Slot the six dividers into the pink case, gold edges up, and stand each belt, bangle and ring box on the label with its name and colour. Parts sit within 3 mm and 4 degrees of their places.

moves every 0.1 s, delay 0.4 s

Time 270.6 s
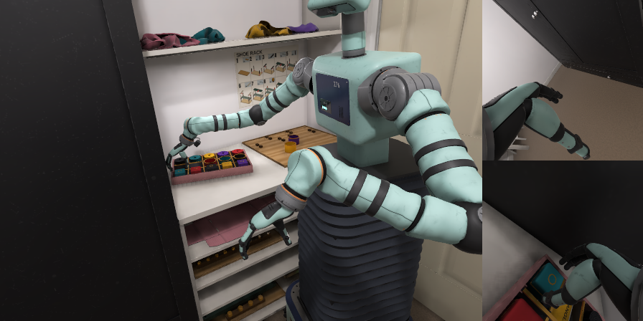C523 R419630545499600503402500480054t513505605i518573605m503572606e513585569 L504607376500600500597500524081t513510603i518411604m503410605e592584353

R513498509500507501500t500491500i500508500m500509500
R521497514500511500500i500508500
R529497518500514499500
R533498521500517500500
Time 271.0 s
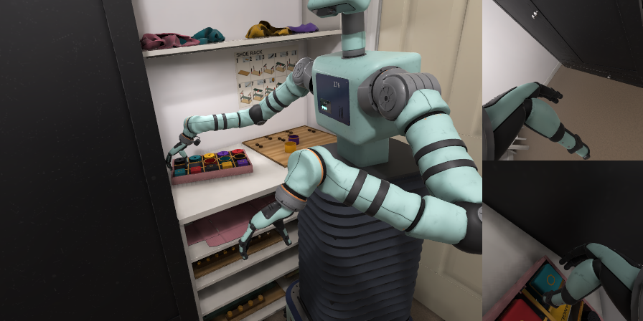C523 R420629546499600503402499482055t513506605i518573605m503573606e514585570 L504607376500600500597500524081t513510603i518411604m503410605e592584353

R533498523500518500500
R534498523499518500500
R534498522500518500500
R534497522500519499500
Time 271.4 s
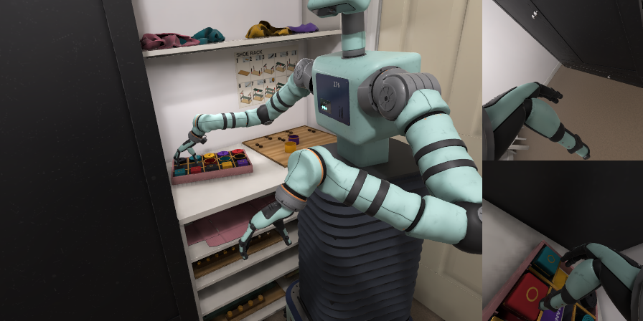C523 R431629554499600503400499503071t513497605i518581605m503581606e524588578 L504607376500600500597500524081t513510603i518411604m503410605e592584353

R535497522500519499500
R535498522500518500500
R535498522500518500500
R535498522500519499500
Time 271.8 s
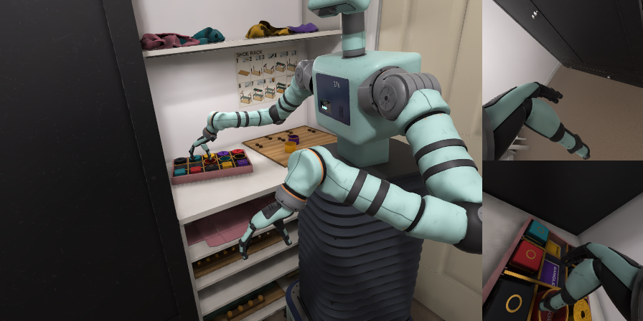C523 R446628564500600502405499531071t513497605i518581605m503581606e538590583 L504607376500600500597500524081t513510603i518411604m503410605e592584353

R534498522500519499500
R535499521500518499500
R535499521500518499500
R535498521500518500500
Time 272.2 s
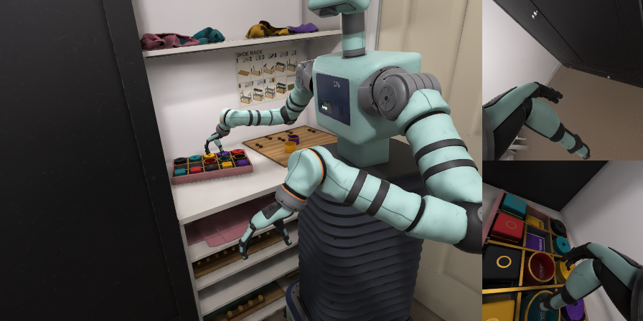C523 R461627574500600502417499556071t513497605i518581605m503581606e551593585 L504607376500600500597500524081t513510603i518411604m503410605e592584353

R536498521500518500500
R536499521500519499500
R536499521500519499500
R536499520500518499500
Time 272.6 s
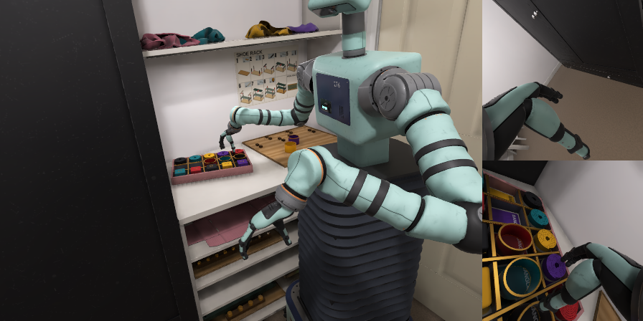C523 R476627583500600501436499577071t513497605i518581605m503581606e563596584 L504607376500600500597500524081t513510603i518411604m503410605e592584353

R535499520500518499500e521505489
R536498520500519500500e520504489
R537499519500519500500e520505487
R536499519500518499500e518505486
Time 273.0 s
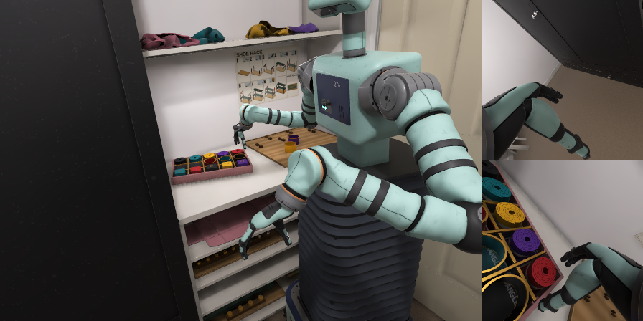C523 R492626593501600501460500592071t513497605i518581605m503581606e574599580 L504607376500600500597500524081t513510603i518411604m503410605e592584353

R536498519500518499500e516505486
R537499518500519499500e515505485
R537499518500519500500e514505485
R537499518500518500500e512504486
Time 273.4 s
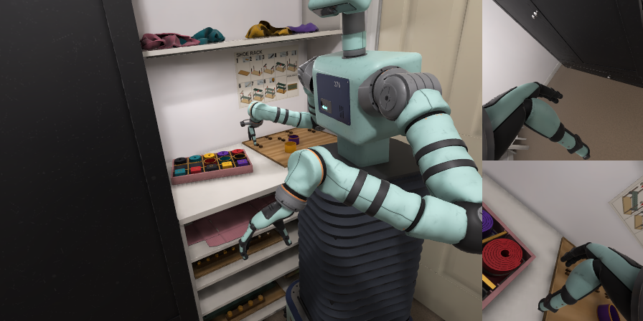C523 R508626602500600500488500599071t513497605i518581605m503581606e583600575 L504607376500600500597500524081t513510603i518411604m503410605e592584353

R537499517500518499500e510504487
R537499517500518499500e509503488
R537499518500518500500e508502489
R538500519500518500500e508501491
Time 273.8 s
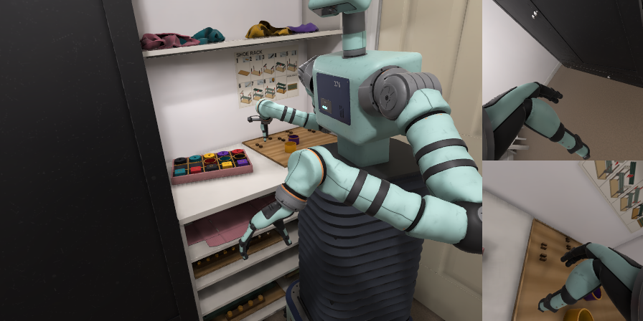C523 R524625610500600500516500599071t513497605i518581605m503581606e590602569 L504607376500600500597500524081t513510603i518411604m503410605e592584353

R540501519500518500500e508500493
R541504520500518500500e511497495
R540506520500516499500e513494498
R532507516500511499500e514492500
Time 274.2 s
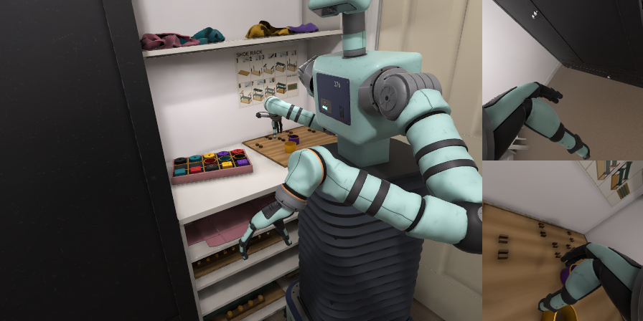C523 R541625619499600500543500590071t513497605i518581605m503581606e594603564 L504607376500600500597500524081t513510603i518411604m503410605e592584353

R521508511501505499500
R510505505501502500500
R503500501
hold
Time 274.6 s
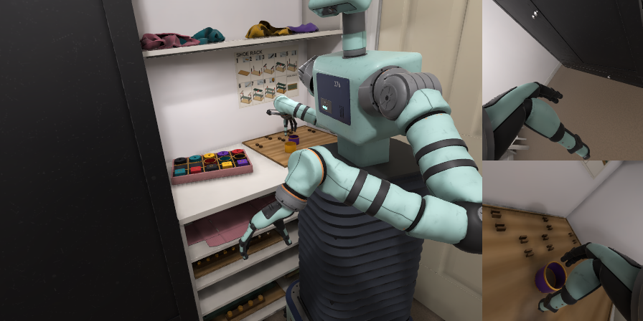C523 R557628627500600500563500578071t513497605i518581605m503581606e600600563 L504607376500600500597500524081t513510603i518411604m503410605e592584353

hold
hold
hold
R500500500
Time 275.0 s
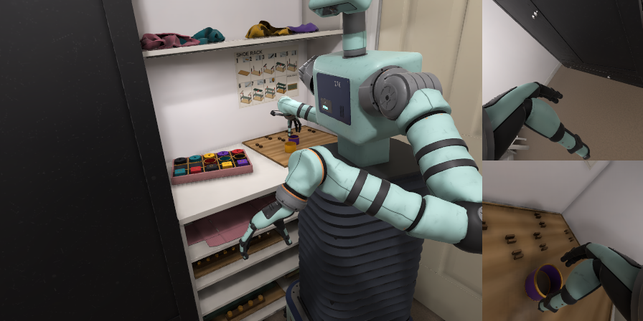C523 R560629628500600501564500577071t513497605i518581605m503581606e602599563 L504607376500600500597500524081t513510603i518411604m503410605e592584353

hold
hold
R500499500
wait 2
R500505501499500500500
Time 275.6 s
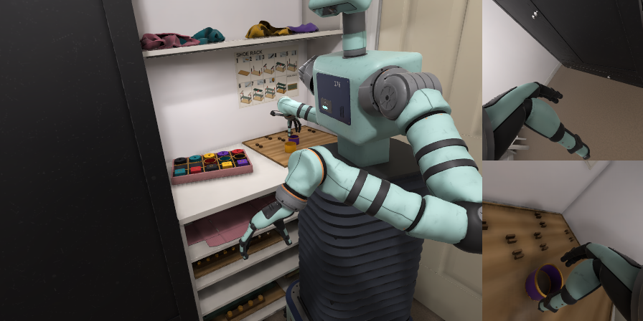C523 R560630628500600501564500577071t513497605i518581605m503581606e602599563 L504607376500600500597500524081t513510603i518411604m503410605e592584353

R500512503
R500512502
R500509500
R500504500
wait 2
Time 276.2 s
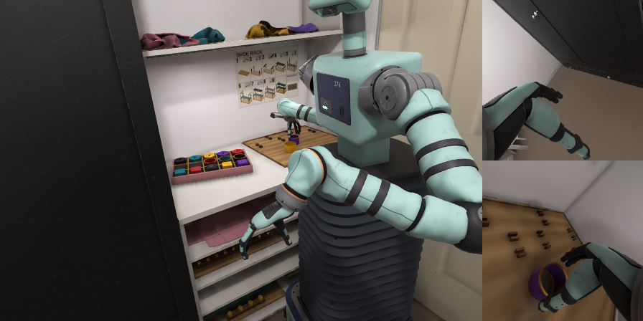C523 R560634629500600500564500577071t513497605i518581605m503581606e602599563 L504607376500600500597500524081t513510603i518411604m503410605e592584353

R501499500t500503500i500497500m500498500
R501500500t500508500i500492500m500492500
Rt500512500i500488500m500489500
Rt500511500i500489500m500488500
Rt500502500i500499500m500500499
Rt500508500i499496500m500501499
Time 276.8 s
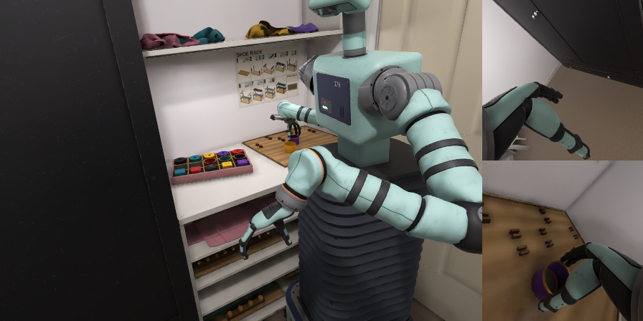C523 R560635629500600500564500577069t513499605i518579605m503580606e602599563 L504607376500600500597500524081t513510603i518411604m503410605e592584353

Rt500515499i499492500m500499499
R501497500t501516499i499490500m500496500
R501490500t501517498i500487499m500494499
R500481499m500493500
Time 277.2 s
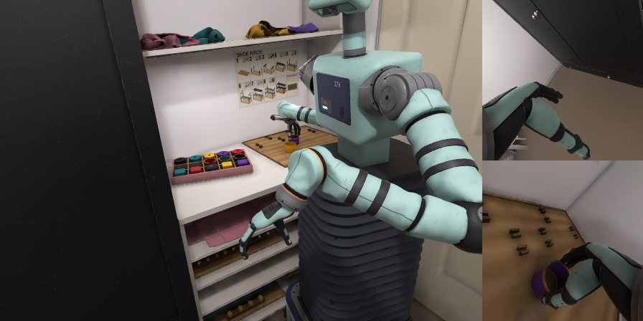C523 R560636629500600500564500577056t513504605i518573605m503573605e602599563 L504607376500600500597500524081t513510603i518411604m503410605e592584353

R499469499e494502503
R494461498500498499500e488505505
R479466492500492499500e480509505
R464476486500486500500e476510504
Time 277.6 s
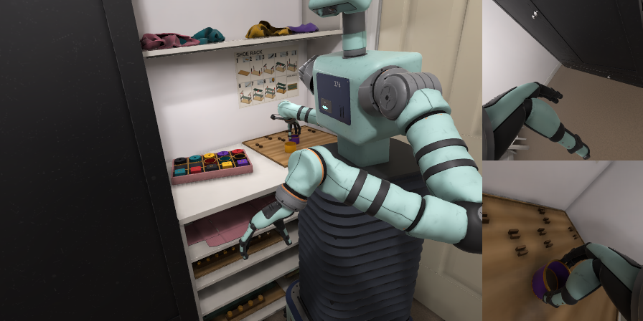C523 R560633629500600500564500577053t513507604i518573605m503573605e602599563 L504607376500600500597500524081t513510603i518411604m503410605e592584353

R455487484500483500500e477508505
R452495483500482500500e479505507
R452498482500482500500e481503508
R453498481500482500500e481501509
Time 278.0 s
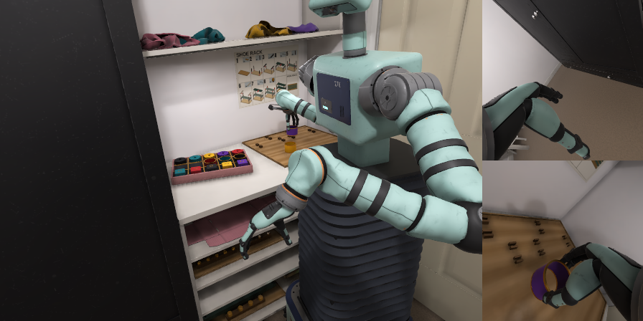C523 R553619626500600500557500582053t512506604i518572605m503572605e594602565 L504607376500600500597500524081t513510603i518411604m503410605e592584353

R453499480500482501500e481500510
R453499480499482501500e480499512
R454499480499482500500e479498513
R454498480500482501500e478496513
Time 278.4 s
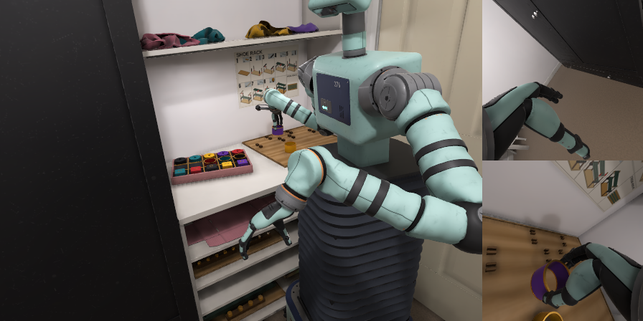C523 R532617618501600500532499595053t512506604i518572605m503572605e585604568 L504607376500600500597500524081t513510603i518411604m503410605e592584353

R454498479500482501500e477495513
R454499478499482501500t502518499i499488499m501495499e475494514
R454499478499482501500e474493514
R455499477499482501500e473492512
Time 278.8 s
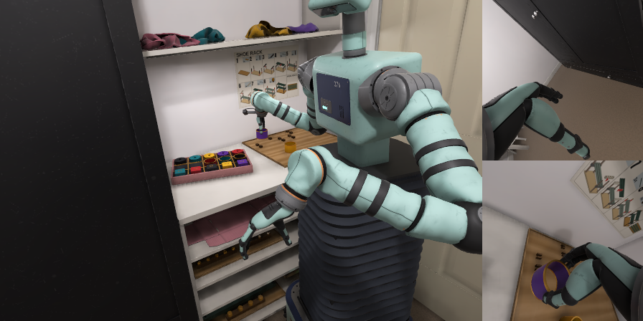C523 R511617609501600501505499600053t512506604i518572605m503572605e575603573 L504607376500600500597500524081t513510603i518411604m503410605e592584353

R456498476499482501500e472491510
R456498475500482501500e471490509
R456499474500481501500
R457499474499481501500
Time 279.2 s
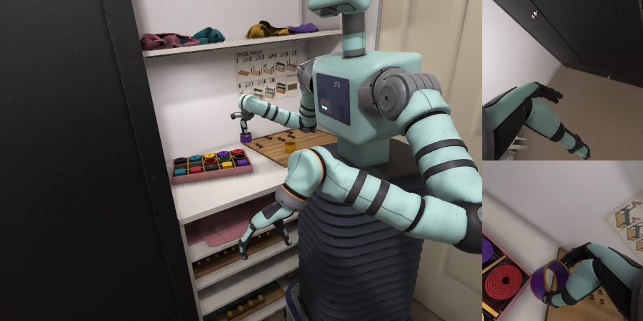C523 R490617599501600501478500597053t513506605i518572605m503572605e563600579 L504607376500600500597500524081t513510603i518411604m503410605e592584353

R457498473499482501500
R457499473499482501500
R456500473499482501500
R457502473499483501500e467489496
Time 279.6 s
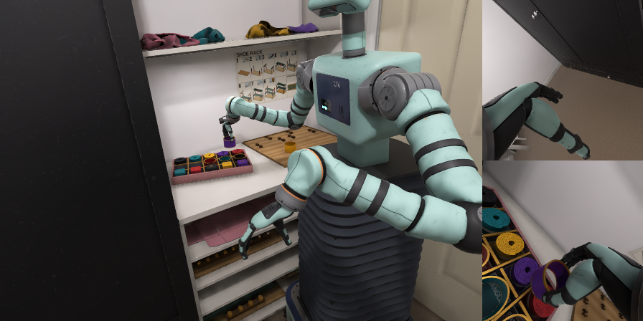C523 R470617587501600501451499587053t513506605i518572605m503572605e549596581 L504607376500600500597500524081t513510603i518411604m503410605e592584353

R458505474499485501500e468489493
R461507476499487501500
R470508482500491501500
R481509489500496501500
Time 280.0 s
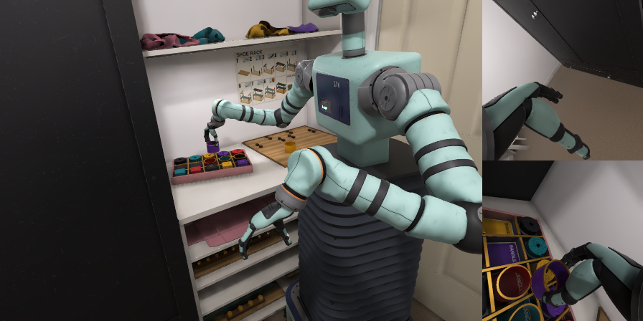C523 R450617575501600501429500571053t513506605i518572605m503572605e534592580 L504607376500600500597500524081t513510603i518411604m503410605e592584353

R491505495499498501500
hold
R501499500
hold
